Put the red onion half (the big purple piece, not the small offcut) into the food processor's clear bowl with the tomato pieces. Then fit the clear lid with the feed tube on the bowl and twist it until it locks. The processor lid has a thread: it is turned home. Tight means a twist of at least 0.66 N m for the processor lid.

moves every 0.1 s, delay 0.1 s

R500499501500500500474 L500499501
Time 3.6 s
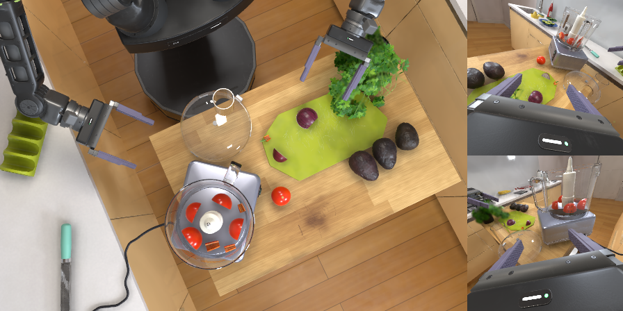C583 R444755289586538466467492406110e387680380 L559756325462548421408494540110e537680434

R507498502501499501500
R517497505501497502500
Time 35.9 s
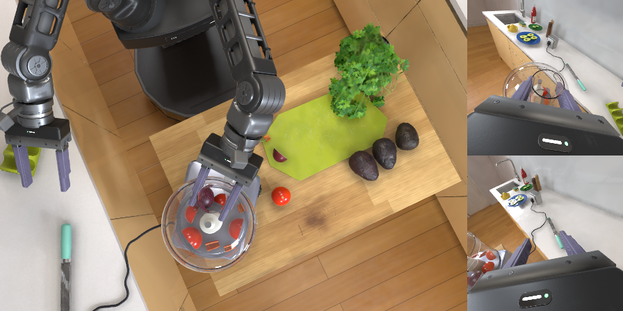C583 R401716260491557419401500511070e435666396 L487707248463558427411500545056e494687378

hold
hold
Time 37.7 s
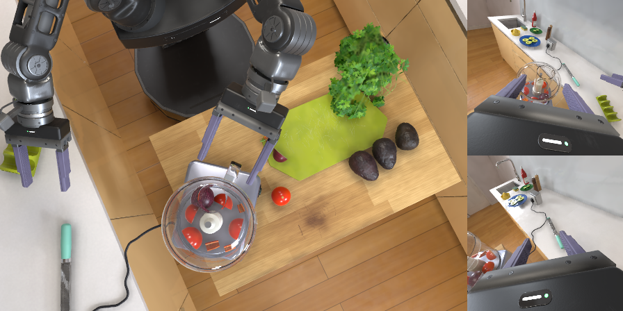C583 R401716260491557418401500511070e435666395 L497689267463557427411500545090e496674394

L500499501
hold
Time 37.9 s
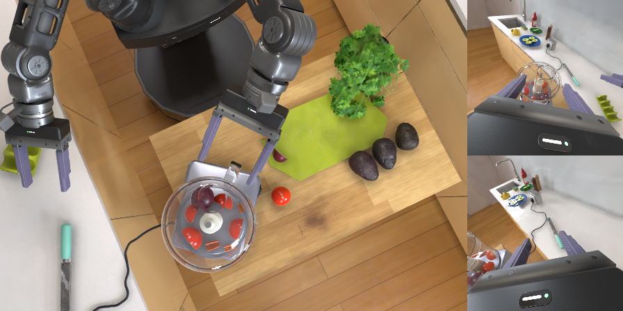C583 R401716260491557419401500511070e435666395 L497689267463557427411500545090e497674394

hold
hold
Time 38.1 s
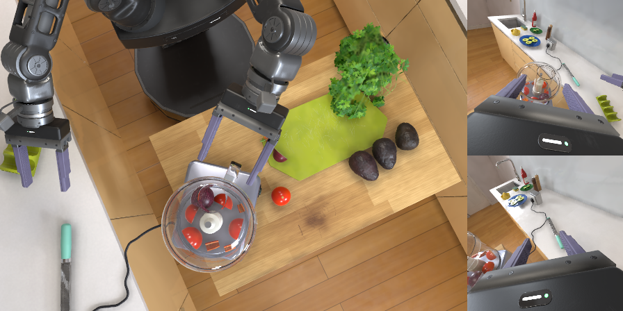C583 R401716260491557418401500511070e435666396 L497689267463557427411500545090e497674394

hold
hold
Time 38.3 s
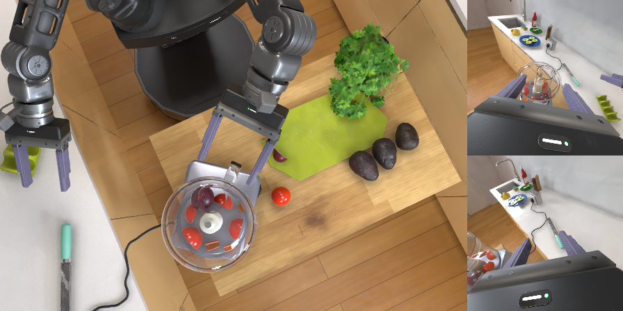C583 R401716260491557418401500511070e435666396 L497689267463557427411500545090e497674394

hold
hold
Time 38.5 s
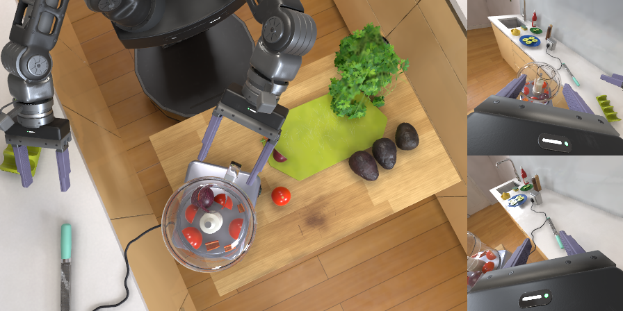C583 R401716260491557418401500511070e435666396 L497689267463557427411500545090e497674394

hold
hold
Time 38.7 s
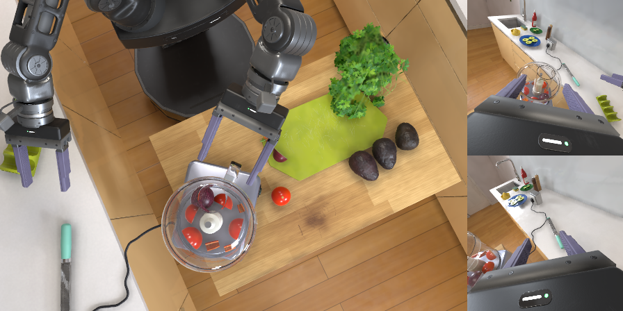C583 R401716260491557418401500511070e435666396 L497689267463557427411500545090e497674394

done
